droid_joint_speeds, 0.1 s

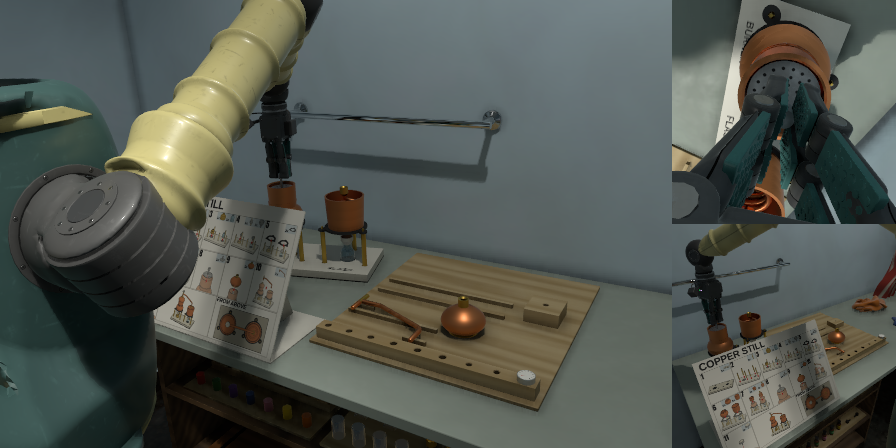R joints 122 -10 45 67 -35 -66 -58, 814 231 1015, -1 -1 -100, 95 32 -1, 7. Torso joints 620. Camera -267 -781 1397, 74 58 -34, 60 -80 -6

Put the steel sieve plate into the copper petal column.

[-0.04, -0.01, -0.02, -0.02, -0.01, 0.02, -0.01, 1.00, 0.000]
